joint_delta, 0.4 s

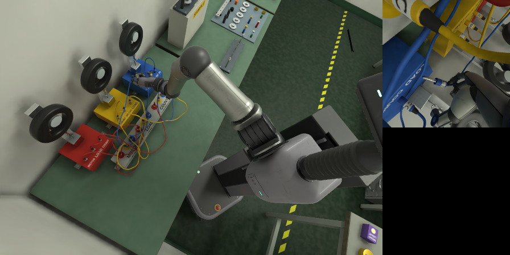R joints 137 56 -48 103 -13 67 -70, 260 -670 129, -10 -95 -30, 99 -11 1, 40, tips 12 3 98, 13 76 98, 5 36 62, -8 34 55. Torso joints 813. Base. Camera 428 -128 891, -31 -24 -92, -86 48 17

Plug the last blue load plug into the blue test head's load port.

R488516517489499503491500t500499500i500501500m500500501r500500500 B500500500
